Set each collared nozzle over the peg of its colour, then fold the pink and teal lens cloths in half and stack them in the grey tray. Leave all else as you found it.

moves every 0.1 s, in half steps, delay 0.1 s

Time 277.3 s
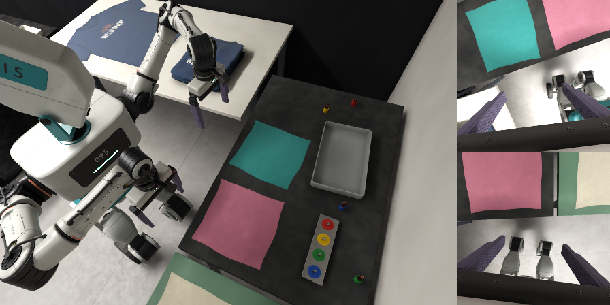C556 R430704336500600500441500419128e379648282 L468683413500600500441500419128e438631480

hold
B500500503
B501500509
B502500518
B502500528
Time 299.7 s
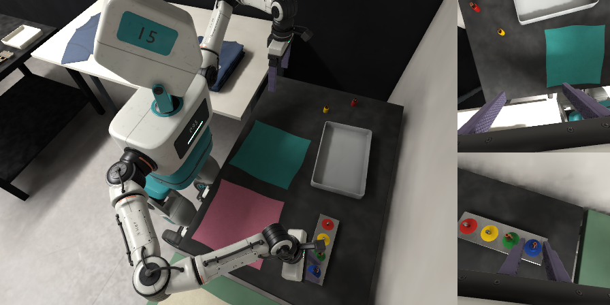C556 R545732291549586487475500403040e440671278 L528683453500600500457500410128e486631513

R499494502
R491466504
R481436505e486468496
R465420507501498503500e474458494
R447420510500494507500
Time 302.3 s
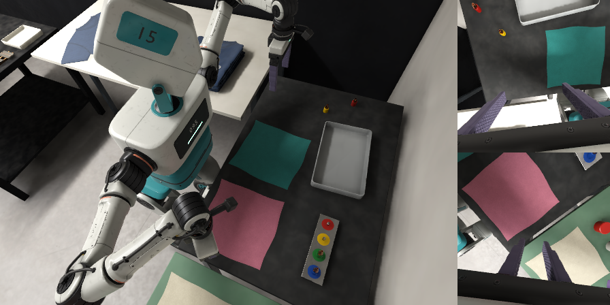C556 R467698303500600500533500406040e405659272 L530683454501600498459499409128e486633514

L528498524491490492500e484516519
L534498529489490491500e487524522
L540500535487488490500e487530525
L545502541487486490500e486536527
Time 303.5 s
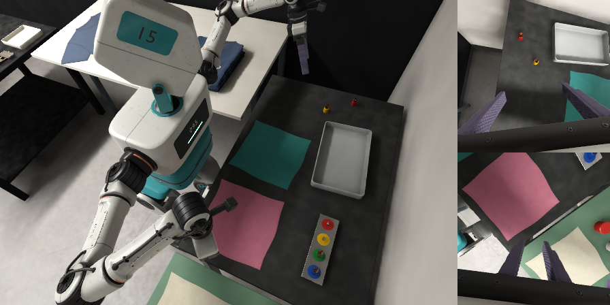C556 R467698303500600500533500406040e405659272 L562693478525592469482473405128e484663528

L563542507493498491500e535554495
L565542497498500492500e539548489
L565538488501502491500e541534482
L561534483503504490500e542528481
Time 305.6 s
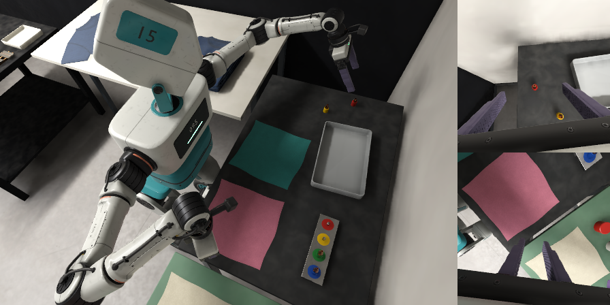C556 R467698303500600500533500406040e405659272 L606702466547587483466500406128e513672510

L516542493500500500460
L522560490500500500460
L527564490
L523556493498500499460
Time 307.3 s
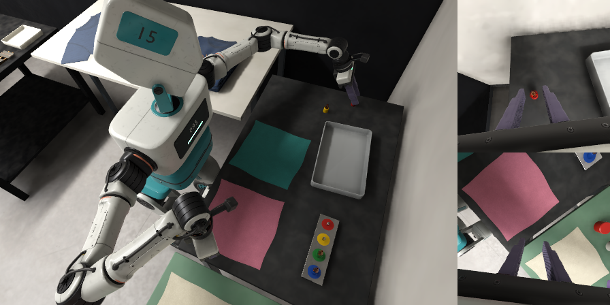C556 R467698303500600500533500406040e405659272 L615731462547587483465500406040e517678507

L500522500
hold
hold
hold
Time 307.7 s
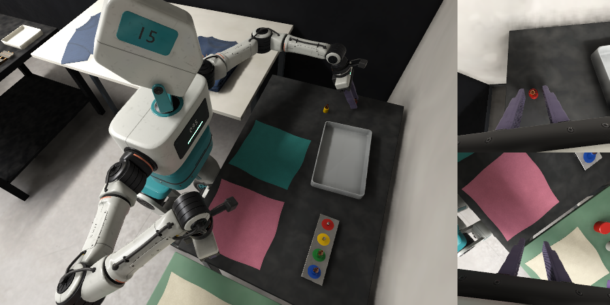C556 R467698303500600500533500406040e405659272 L615735462547587483466500406040e516679507

L500498500500500500475
hold
hold
hold
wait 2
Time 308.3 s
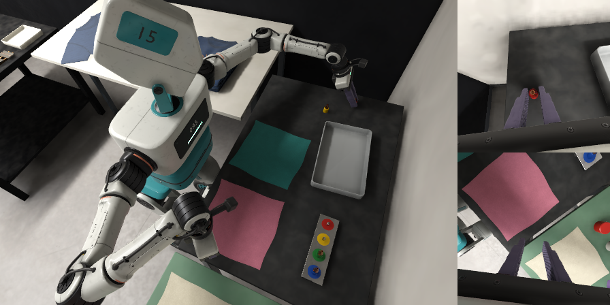C556 R467698303500600500533500406040e405659272 L615734462547587483466500406020e516679507

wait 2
L496486491500500500493
L491460476500502500504
L483444455
L474444434500504500500
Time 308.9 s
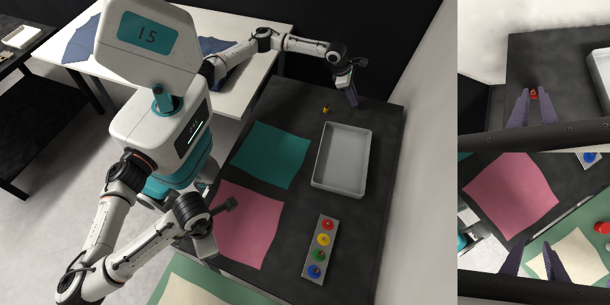C556 R467698303500600500533500406040e405659272 L614729459547587483465500406019e517677506

L469458419500506500500
L465478410499508502500
L463492406499508502500e518492474
L462498403500508500500e520492470
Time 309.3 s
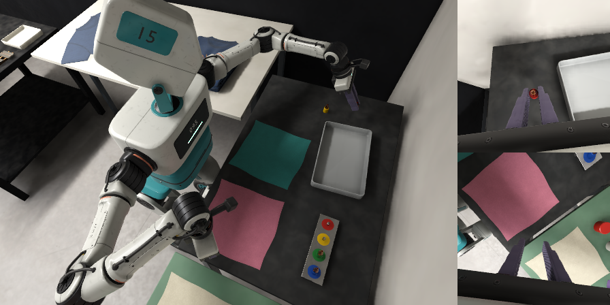C556 R467698303500600500533500406040e405659272 L607721440546587480460500408019e521676501

L462500403500508500500e523498465
L461502405500508500500e523498462
L461500405497508501500e525498459
L464498404497508501500e523496453
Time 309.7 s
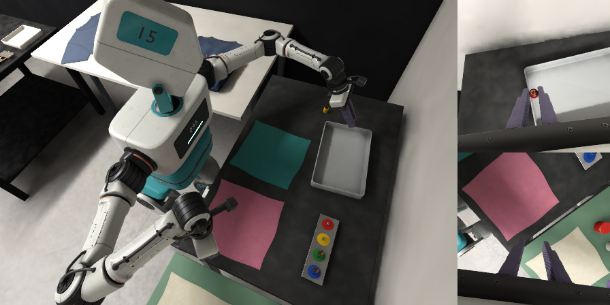C556 R467698303500600500533500406040e405659272 L598721419545587478455501411019e526675493

L462500403500508500500
L461502405500508500500
L461498405500508500500
R500500500 L461500405500508500500
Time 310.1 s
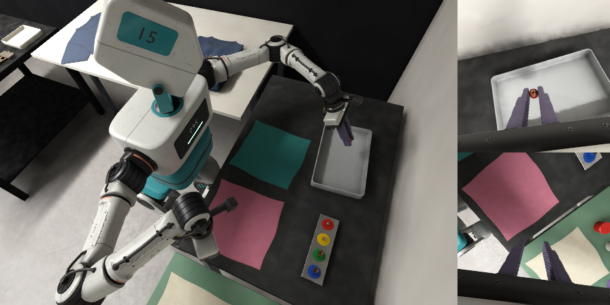C556 R467698303500600500533500406040e405659272 L590721397543587475450500413019e531674480

L464500404498506499500e517490433
L464500404498506499500
L461498405500508500500
L461500405500508500500
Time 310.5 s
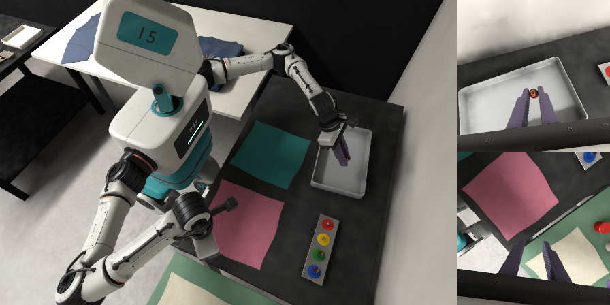C556 R467698303500600500533500406040e405659272 L581721375542587473446500416019e534673463

L464500404498508499500
L463500406498508499500
L461500405500508500500e491494420
L461500405500508500500e486490417
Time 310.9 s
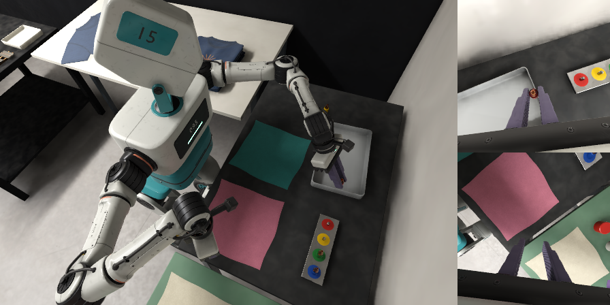C556 R467698303500600500533500406040e405659272 L573721354540587471441500420019e534673445

L463500406498508499500e482492417
L465502410498508499500
L471506424
L476514442498502499500
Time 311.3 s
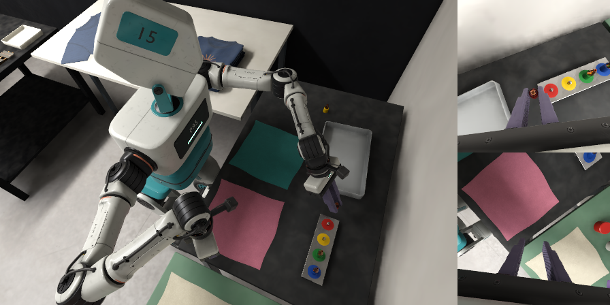C556 R467699303500600500533500406040e405659272 L565722333538587468436500423019e529672427

L485514463
L495508485
hold
hold
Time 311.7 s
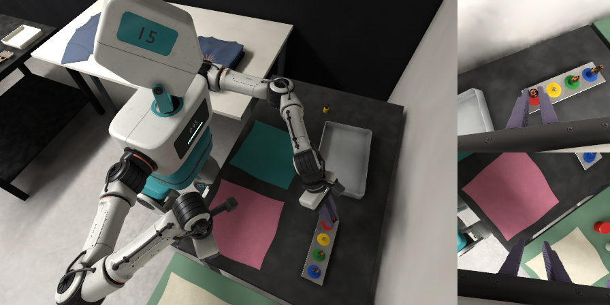C556 R467698303500600500533500406040e405659272 L562724327539586468436500423019e527673423

hold
L498500503
L494500506
L494502506
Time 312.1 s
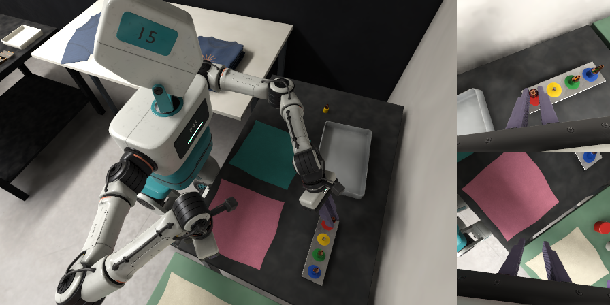C556 R467698303500600500533500406040e405659272 L562724327539586468436500423019e527673424

L498506503
L500510500
L500512500
L500512500
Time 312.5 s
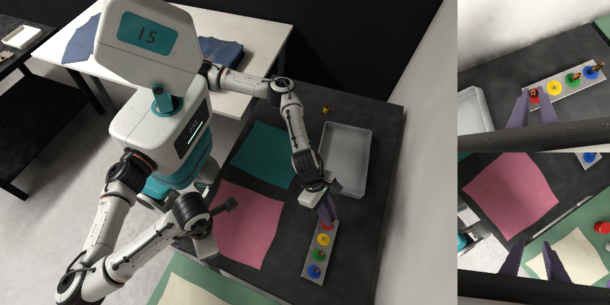C556 R467698303500600500533500406040e405659272 L561726328539586468436500423019e528674424

L500510500
L500510500
L500512500
L500512500
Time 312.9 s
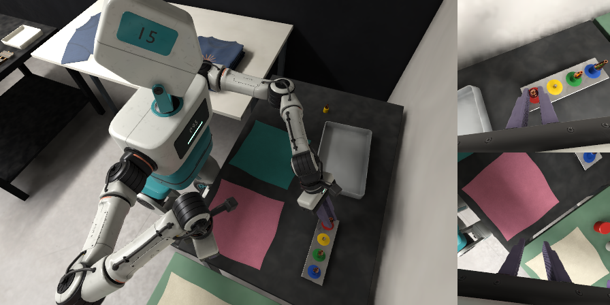C556 R467698303500600500533500406040e405659272 L561728328539586468436500423019e528676424

L500510500
L500510500
L500512500
L500510500
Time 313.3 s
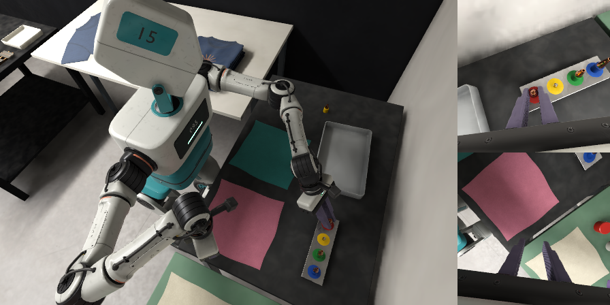C556 R467698303500600500533500406040e405659272 L561731328539586468436500423019e528677424

hold
hold
L500500500
hold
hold
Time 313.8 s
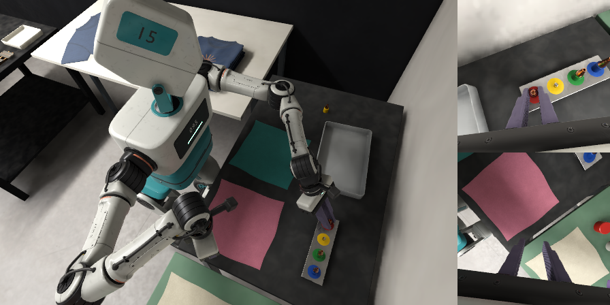C556 R467699303500600500533500406040e405659272 L561731328539586468436500423019e528677424

hold
L500500500500500500521
hold
hold
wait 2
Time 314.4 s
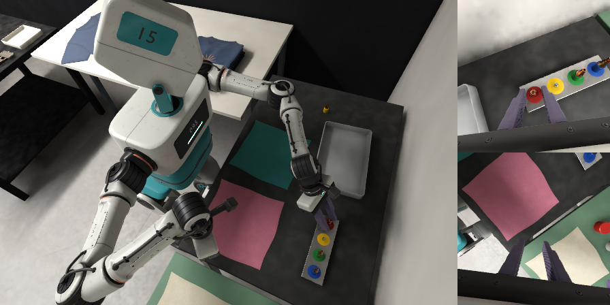C556 R467698303500600500533500406040e405659272 L561731328539586468436500423040e528677424

hold
L500488500
L500458500
L501432510
L506424534500498500500
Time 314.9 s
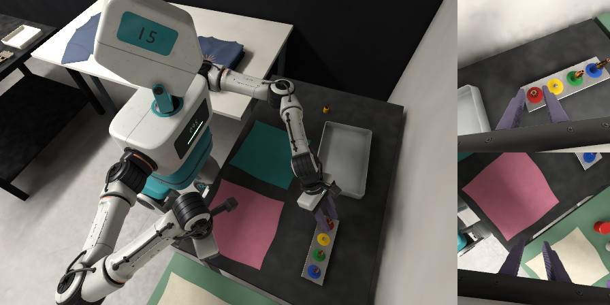C556 R467698303500600500533500406040e405659272 L561723329539586468436500423040e528673425

L511432560498494499500
L514462585499492497500e525480580
L517488601499492497500e525492591
L516498605499492497500e520502600
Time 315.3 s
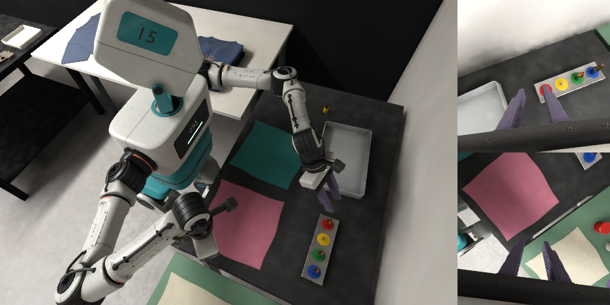C556 R467699303500600500533500406040e405659272 L564713346542585469440500420040e533669441

L515500607499492497500e512506600
L517502608499492497500e505508601
L517502608499492497500e498510597
L515502607498490499500e490504599
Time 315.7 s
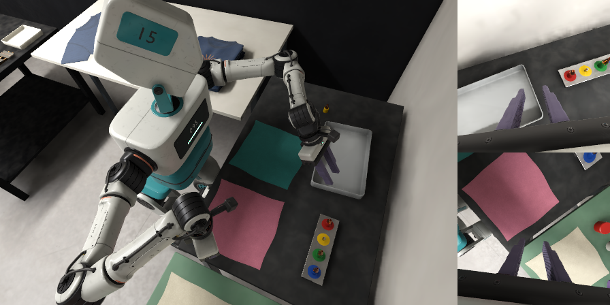C556 R467698303500600500533500406040e405659272 L568712370547583470445501417040e534671464

L515502607498490499500e483506595
L518500606501492498500e477508593
L518500606501492498500
L515502607499492497500
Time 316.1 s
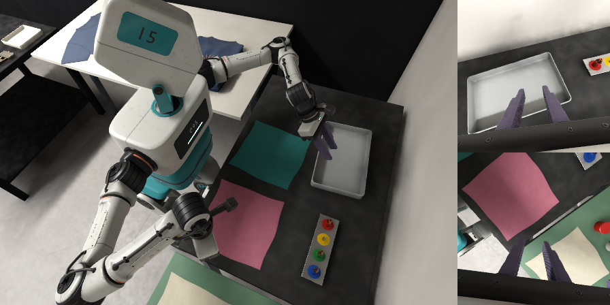C556 R467698303500600500533500406040e405659272 L571712391550582472450501414040e529672486

L515502607499492497500
L516500605499490497500
L516498605499490497500
L516498605499492497500
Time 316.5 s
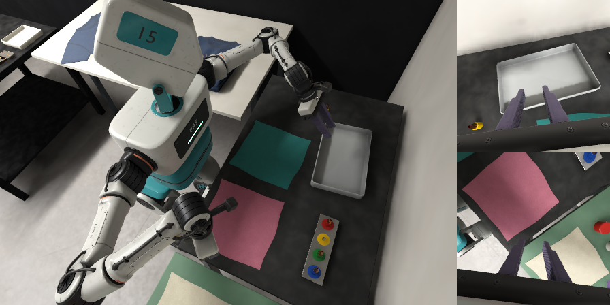C556 R467698303500600500533500406040e405659272 L575712418554580474456501410040e518675505

L516500605499492497500
L516500605498492496500
L515502607498492496500
L516506605499490497500
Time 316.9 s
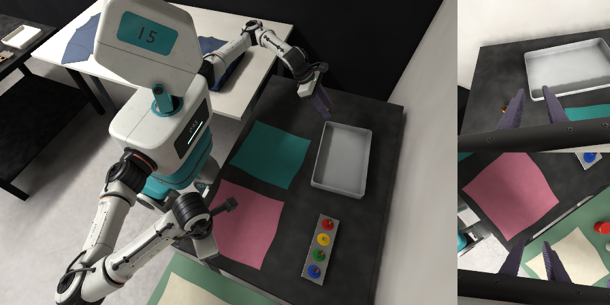C556 R467698303500600500533500406040e405659272 L578712438557578476461500408040e502676520

L514516590499490497500
L509534559
L504542533
L502524513
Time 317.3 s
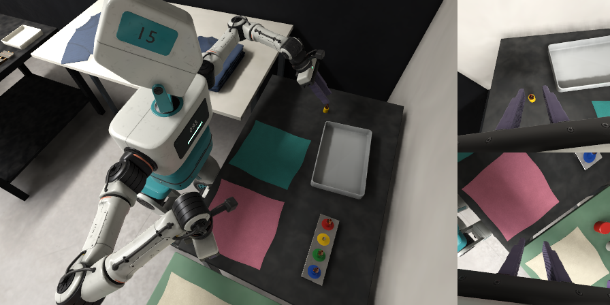C556 R467698303500600500533500406040e405659272 L581719456560577478466500406040e491676526

L501506503
hold
hold
L508520498
L516542496499500497500
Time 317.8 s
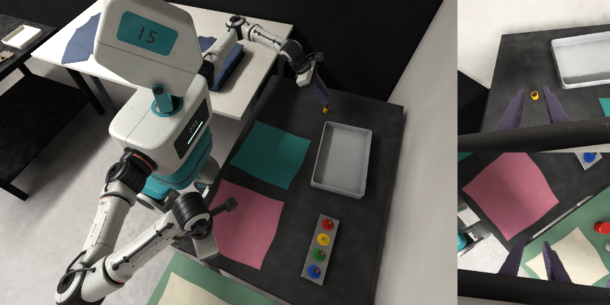C556 R467698303500600500533500406040e405659272 L581720456560577478466500406040e491676526

L515550495
L509546496
L505542499
L502536501
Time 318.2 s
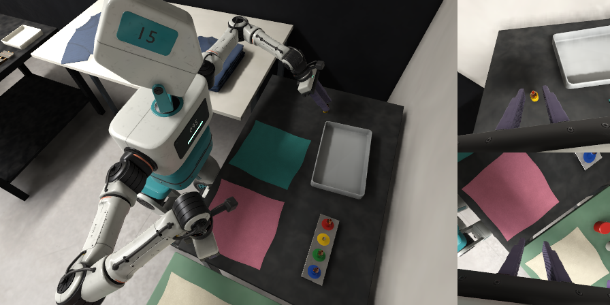C556 R467698303500600500533500406040e405659272 L584730455561576478466500406040e493676526

L500522500
hold
hold
hold
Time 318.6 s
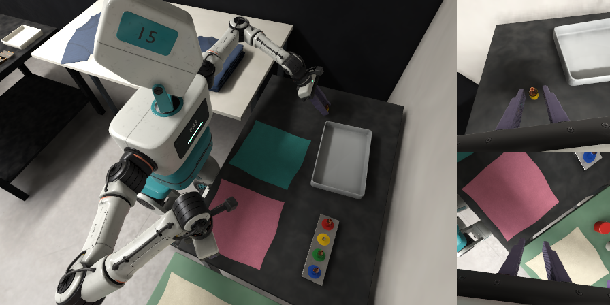C556 R467698303500600500533500406040e405659272 L584734455561576478466500406040e493677525

hold
L500498500500500500475
hold
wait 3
L500500500500500500493
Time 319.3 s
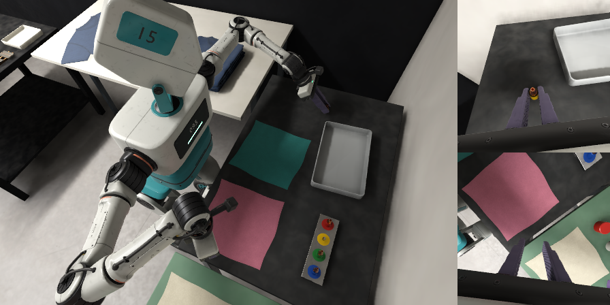C556 R467698303500600500533500406040e405659272 L584734455561576478466500406019e493677525

L500496500
L500466500
L498432499
L496412491
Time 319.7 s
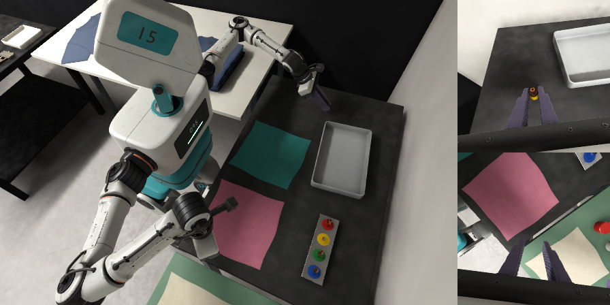C556 R467698303500600500533500406040e405659272 L584726455561576478466500406019e493676526

L496406475
L490430443500502500500
Re502500501 L485462412500506500500e556494464
L482484396500506500500
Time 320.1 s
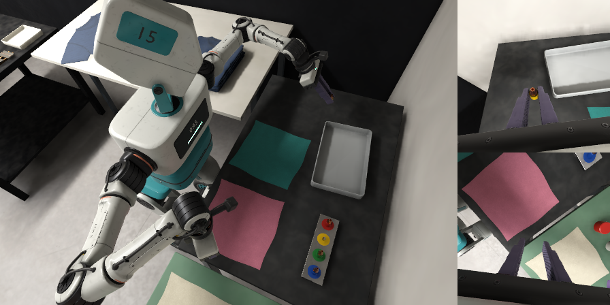C556 R467698303500600500533500406040e405659272 L582712443560577477464500407019e501676520

L480494393500506500500
L476502392500508500500
L477500393498508499500
L478500392497506501500
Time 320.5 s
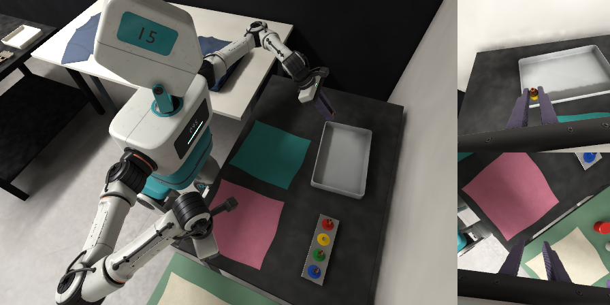C556 R467698303500600500533500406040e405659272 L576711416559576474459500409019e516675507

L478500392499506502500
L477500393500506500500e552492417
L477500393498506499500e544486414
L477498393498506499500
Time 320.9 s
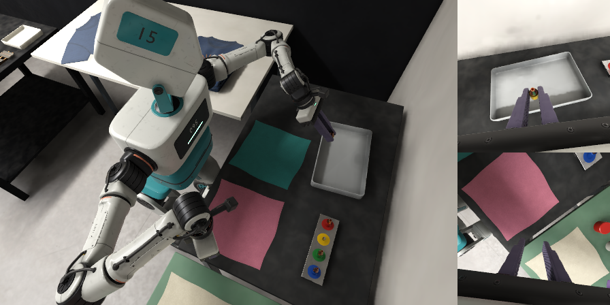C556 R467698303500600500533500406040e405659272 L572711395557577471455500410019e528673488

L480498393500506500500
L477502393500506500500
L477500393498508499500
L477498393498506499500e511494404
